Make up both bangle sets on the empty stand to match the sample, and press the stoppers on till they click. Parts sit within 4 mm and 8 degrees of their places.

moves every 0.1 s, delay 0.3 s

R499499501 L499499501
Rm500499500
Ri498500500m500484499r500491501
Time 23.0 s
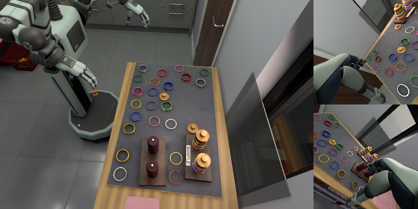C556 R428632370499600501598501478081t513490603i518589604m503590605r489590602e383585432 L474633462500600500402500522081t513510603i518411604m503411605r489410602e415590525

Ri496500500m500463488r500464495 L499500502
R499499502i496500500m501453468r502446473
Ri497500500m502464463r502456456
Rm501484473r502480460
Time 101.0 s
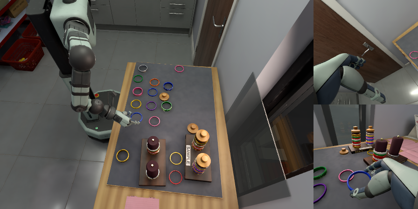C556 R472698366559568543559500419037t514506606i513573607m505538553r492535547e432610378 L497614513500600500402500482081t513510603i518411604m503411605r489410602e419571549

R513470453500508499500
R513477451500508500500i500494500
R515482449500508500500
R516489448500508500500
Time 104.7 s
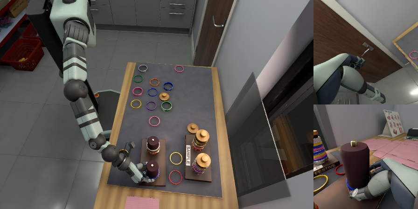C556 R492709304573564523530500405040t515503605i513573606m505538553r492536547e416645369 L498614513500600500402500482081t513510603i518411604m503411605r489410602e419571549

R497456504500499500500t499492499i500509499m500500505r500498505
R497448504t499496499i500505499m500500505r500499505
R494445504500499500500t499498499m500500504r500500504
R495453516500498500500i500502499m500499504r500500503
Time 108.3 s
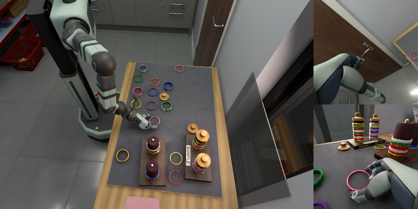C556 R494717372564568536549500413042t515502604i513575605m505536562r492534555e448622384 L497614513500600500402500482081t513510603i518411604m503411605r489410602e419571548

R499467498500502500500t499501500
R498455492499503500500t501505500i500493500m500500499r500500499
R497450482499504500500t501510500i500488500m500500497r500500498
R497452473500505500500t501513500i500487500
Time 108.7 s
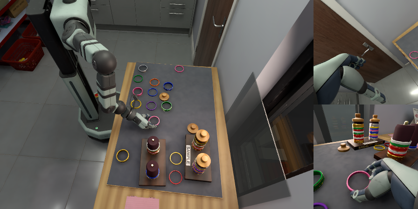C556 R494715372564568536549500413037t513505604i513572605m505536562r492534555e449620385 L498614513500600500402500482081t513510603i518411604m503411605r489410602e419571548

R497457466500506500500t501514500i501487499m500500497r500500498
R498461462500506500500m500500497r500500498
R498464459500506499500r500500498
R497467456500506499500m500500497r500500498
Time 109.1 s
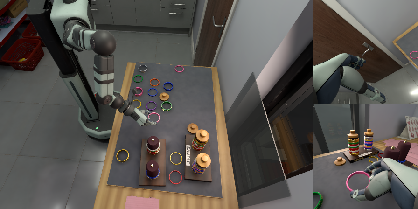C556 R494696365565569532544500410036t513505604i512570605m505536560r492534553e449604393 L497614513500600500402500482081t513510603i518411604m503411605r489410602e419571549

R497474454500506500500
R497481451500506500500m500500497r500500498
R497489448499506500500
R496497446499507500500m500501498r500500498
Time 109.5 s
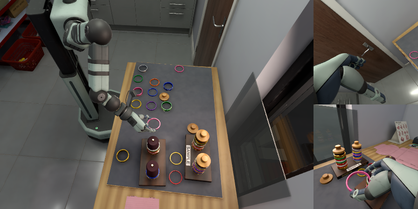C556 R493681347568568527536500407036t514505605i513570605m505536557r492534551e446596396 L498614513500600500402500482081t513510603i518411604m503411605r489410602e419571548

R496505447500507500500
R497510450500506499500
R497510458499505499500r500501499
R498508469499504500500
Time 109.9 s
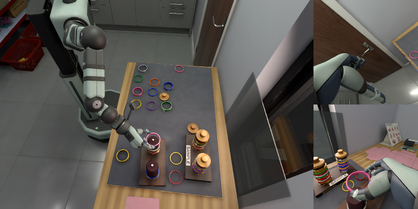C556 R493676325570569520528500404036t514505605i513570605m505537554r492534549e442601389 L497614513500600500402500482081t513510603i518411604m503411605r489410602e419571549

R498504483
R499501494
Rr499501499
hold
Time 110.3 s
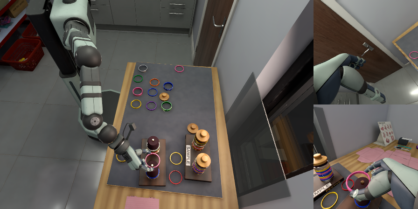C556 R492680307571568516522500402037t514505605i513570605m505537553r492534548e436612379 L497614513500600500402500482081t513510603i518411604m503411605r489410602e419571549

hold
R498503501500500498500
R498509500500500496500
R498515499500500496500
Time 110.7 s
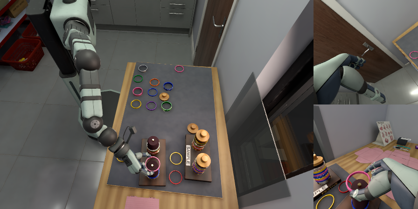C556 R492681304571569515520500402037t514505605i513570605m505537553r492535547e435614378 L498614513500600500402500482081t513510603i518411604m503411605r489410602e419571549

R498517499
R498520501
R499524502
R499529501
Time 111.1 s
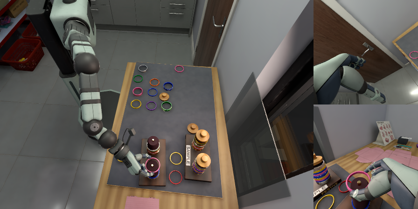C556 R492684304573566515520500402037t514505605i513570605m505537553r491536547e434618376 L498614513500600500402500482081t513510603i518411604m503411605r489410602e419571549

R499532501
R499530501
R499524501
R498514501
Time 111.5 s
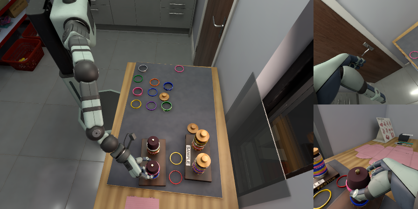C556 R492695304574566515520499402037t514504605i513570605m505537553r491536547e432626373 L497614513500600500402500482081t513510603i518411604m503411605r489410602e419571549

R499505501
hold
hold
Rt500513499i501490499r500501500
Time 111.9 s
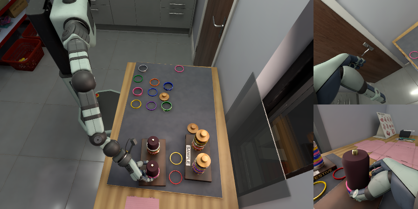C556 R492706304574565515520499402037t514504605i513569605m505537553r491536547e427635371 L497614513500600500402500482081t513510603i518411604m503411605r489410602e419571549

R499499501t500506500i501495500
R499500501t500501500i500501500r500499500
R499500502t500500501r500499500
R499500502t500500501
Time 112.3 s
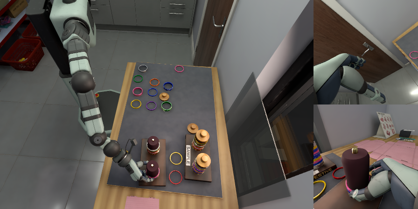C556 R492706304574566515520499402037t514504605i513569605m505537553r491536547e427635371 L497614513500600500402500482081t513510603i518411604m503411605r489410602e419571549

R498500502t499500500i500501500
R497497502t500499500i500502500
R498487502t500495499i500506500m500500501r500500501
R499473502500499500500t499492499i500511500m500499505r500499504
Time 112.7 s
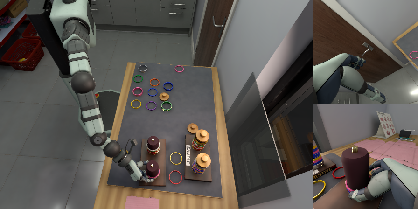C556 R492707304574565515520499402040t514502605i513571605m505537553r491535547e426636371 L497614513500600500402500482081t513510603i518411604m503411605r489410602e419571549

R497458502t499490499i500512500m500500505r500500505
R496447502500499500500t499492499i500510499m500500505r500499505
R496441504500498500500m500500505r500499504
R497443509500497500500t500499500r501499504
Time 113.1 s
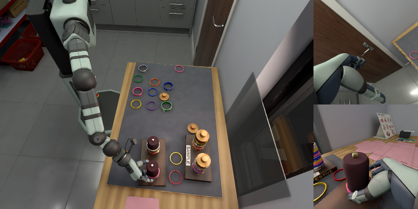C556 R492704303574566515521499402044t514499605i513575605m505537554r491535547e429631372 L498614513500600500402500482081t513510603i518411604m503411605r489410602e419571549

R503453522500495500500t500501500
R511466536500493500500
R516482548499492501500
R516496554499491501500
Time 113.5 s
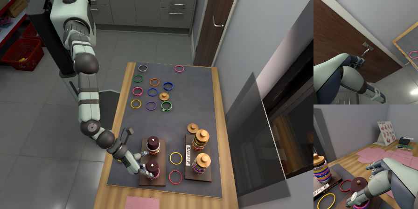C556 R491680305573566517523500403058t513490603i513584605m505537561r491534554e434615377 L498614513500600500402500482081t513510603i518411604m503411605r489410602e419571549

R510508556500491501500e519488521
R500514554500490500500e515493517
R490519552500490500500
R483523549500491500500
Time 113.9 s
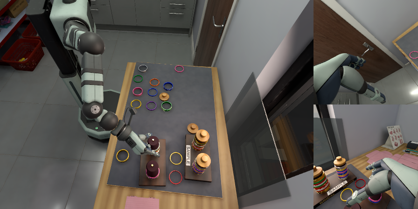C556 R496671321571566523532499405057t513491603i513584605m505537562r492534555e441602387 L497614513500600500402500482081t513510603i518411604m503411605r489410602e419571549

R479526547500491501500
R477526545500491501500
R477526545500491501500e487506485
R477526546500491501500e475506478
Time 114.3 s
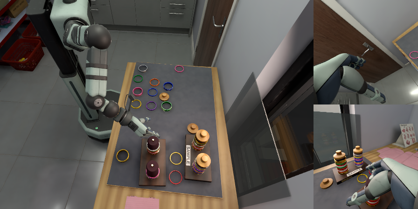C556 R495678343567567532544499410056t513492604i513584605m505537562r492534555e446600393 L498614513500600500402500482081t513510603i518411604m503411605r489410602e419571549

R477527547500491500500e476510477
R477527547500491500500e477516477
R478526546500491501500e481521479
R478526546500490501500e484526480
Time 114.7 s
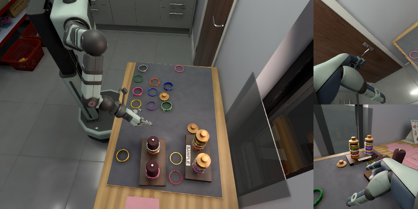C556 R485690365561568541556499417057t513491604i513585605m505537562r492534555e441602387 L498614513500600500402500482081t513510603i518411604m503411605r489410602e419571549

R477527546500491501500
R479525543500492500500
R483519535499493500500
R487513525499494500500
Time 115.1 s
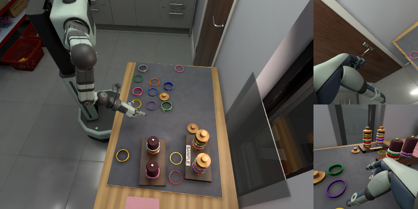C556 R475702384555568549566500425057t513491604i513585605m505537562r492534555e433611378 L497614513500600500402500482081t513510603i518411604m503411605r489410602e419571549

R492507514
hold
hold
hold
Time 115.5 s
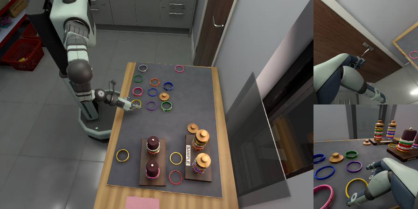C556 R468711399550568553573499432057t513491604i513585605m505537562r492534555e427623372 L497614513500600500402500482081t513510603i518411604m503411605r489410602e419571549

hold
hold
R499500500
R499500500
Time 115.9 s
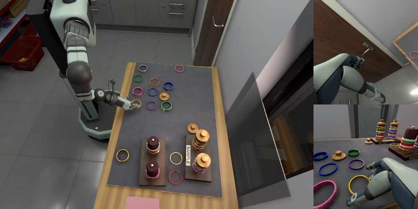C556 R467711400550568554574500432057t513491604i513586605m505537562r492534555e426624372 L498614513500600500402500482081t513510603i518411604m503411605r489410602e419571549

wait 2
R499504500t500504501i500498500
R500508500t500509502i500495501r500500499
R500510500t500504501i500499500r499500500
R499509501t500503501
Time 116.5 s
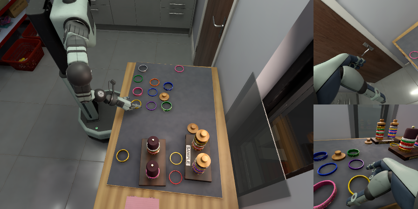C556 R467712400550568554574500433057t513491604i513586605m505537562r492534555e426624372 L498614513500600500402500482081t513510603i518411604m503411605r489410602e419571549

R499506501t500505501i500499500m500500499r500500499
Rt500510501i500494501m500500497r500500497
R499499501t500511501i500494501
Ri500497500m500500497
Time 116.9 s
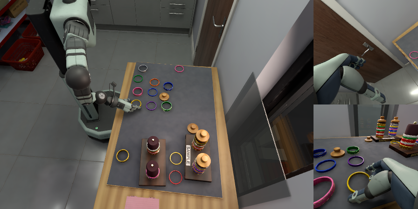C556 R468716400550568554574500433049t513497605i513579607m505537562r491534555e424628370 L497614513500600500402500482081t513510603i518411604m503411605r489410602e419571549

Ri500498500m500500497r500500498
Rr500500498
R499501501i500499500m500500497r500500498
R499503501t500505500r500500498
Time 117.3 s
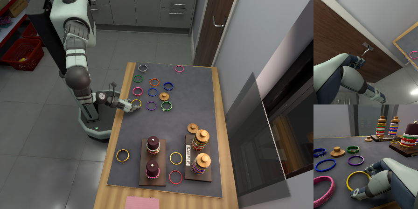C556 R468716400550568554574500432037t513505606i513573608m505537558r491534552e424628370 L498614513500600500402500482081t513510603i518411604m503411605r489410602e419571549

R498504501m500500498r500501498
R499504501500500501500m500500498r500501498
Rt498505500r500501498
Rt497505500m500501498
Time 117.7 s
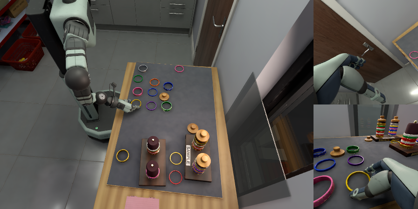C556 R468717400550568554574500432038t514504606i513572608m505537555r491534550e424629370 L497614513500600500402500482081t513510603i518411604m503411605r489410602e419571549

Rr500501499
Rr500501499
Rt496506500
hold
R499496501
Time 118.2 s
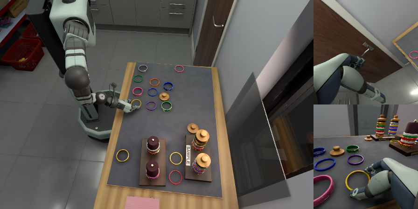C556 R467717400549568554574500432038t515504606i513571608m505538553r491535547e424629370 L497614513500600500402500482081t513510603i518411604m503411605r489410602e419571548

R500486500
R502475491500501500500t498505500
R504469477500503499500t501505500i500499500e515465512
R507468465500504499500e509461513
R509472457500505500500e507466514
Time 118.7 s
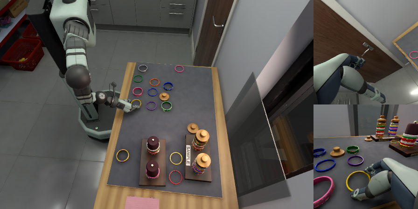C556 R468715400549568554574500432037t511505606i513572608m505538553r491536547e425626371 L498614513500600500402500482081t513510603i518411604m503411605r489410602e419571548

R510475454500505500500e508473514
R511477453500505500500t501505500e507479512
R511477453500505500500
R510476453499505499500i500498499
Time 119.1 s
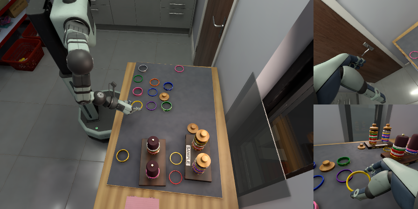C556 R471703386552568552570500429037t512505606i513572608m505538553r491536547e430611376 L497614513500600500402500482081t513510603i518411604m503411605r489410602e419571549

R509476454499505499500
R510475454500505500500e504495505
R510475454500505500500t501506500
R511476454500505500500
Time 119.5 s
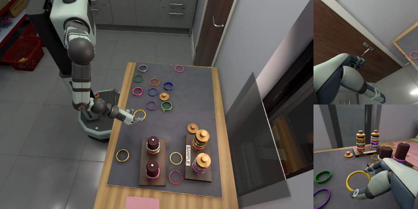C556 R477693366555568548565500424037t512505605i513572608m505538553r491536547e432604381 L498614513500600500402500482081t513510603i518411604m503411605r489410602e419571549

R510477453500505500500i500499499
R510478453500506500500i500499499
R510481452500507499500e496513492
R511485451499509499500
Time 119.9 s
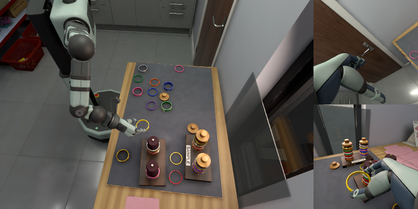C556 R481684348558568545561500421037t513505605i513571608m505538553r491536547e433602382 L497614513500600500402500482081t513510603i518411604m503411605r489410602e419571549

R511492451499512500500
R511496451500514500500
R509503457500516499500
R506509469499518499500
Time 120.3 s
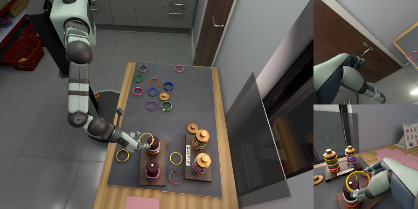C556 R486676327561568540554501416037t513505605i513571608m505538553r491536547e430607378 L497614513500600500402500482081t513510603i518411604m503411605r489410602e419571549

R504512482499517500500
R501511494500513500500
R499508501500508500500i500499499
hold
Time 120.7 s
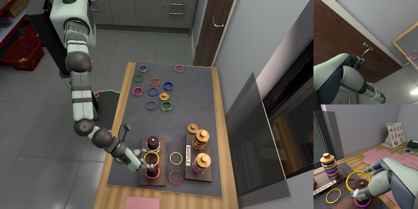C556 R492677306569568524532500405037t513505605i513571608m505538552r491536547e429614375 L497614513500600500402500482081t513510603i518411604m503411605r489410602e419571549

Ri500499499
Ri500499499
Ri500499499
Ri500499499
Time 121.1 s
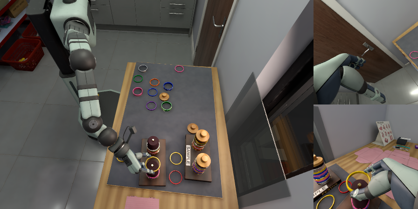C556 R493681304572568515520500402037t513505605i513571608m505538552r491536547e432613377 L498614513500600500402500482081t513510603i518411604m503411605r489410602e419571549

Ri500499499
R499498502i500499499
R499498502i500499499
Ri500499499
Ri500499499
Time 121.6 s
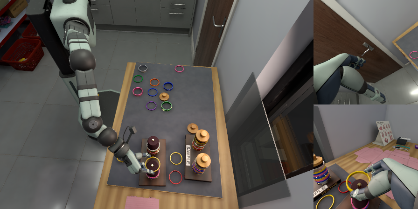C556 R492681304571568515520500402037t513505605i513571608m505538552r491536547e432613377 L498614513500600500402500482081t513510603i518411604m503411605r489410602e419571549

Ri500499499
R498500501i500499499
R498505501499500498500i500499499
R498511500i500499499
R498515500500500498500i500499499
R499517500
R498520501
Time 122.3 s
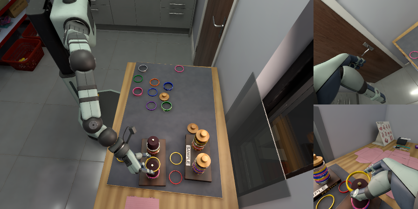C556 R492683304572567514520499402037t513505605i513571608m505538552r491536547e432613376 L498614513500600500402500482081t513510603i518411604m503411605r489410602e419571549

R498522501
R499526501t500507500
R499529501
R499526501
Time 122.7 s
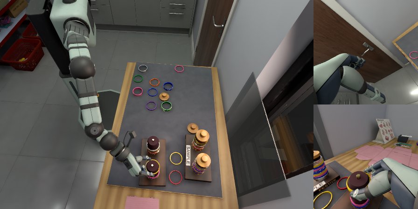C556 R492691304573567515520500402037t513505605i512571608m505538552r491536547e430619374 L497614513500600500402500482081t513510603i518411604m503411605r489410602e419571549

R499520501i501499499
R498511501
Ri500499499
Ri500499499
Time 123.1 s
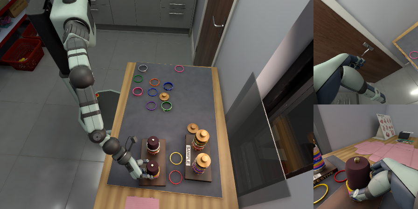C556 R492701304573567515520500402037t513505605i512571608m505538552r491536547e427629371 L497614513500600500402500482081t513510603i518411604m503411605r489410602e419571549

Ri500499499
R499499501t500505500
Rt500502500i500500501
R499500501t500499500i500501500
R499501501
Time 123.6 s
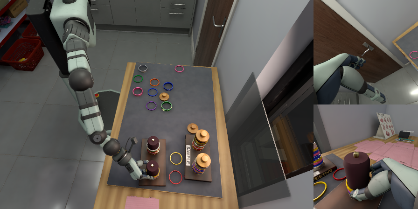C556 R492704304573567514520499402037t513505605i513571608m505538552r491536547e426632371 L498614513500600500402500482081t513510603i518411604m503411605r489410602e419571549

Rt500499500i500501500
R498499502i500501500
R498497502t500497500i500502499
R498487502t500492500i500506499m500499503r500499502
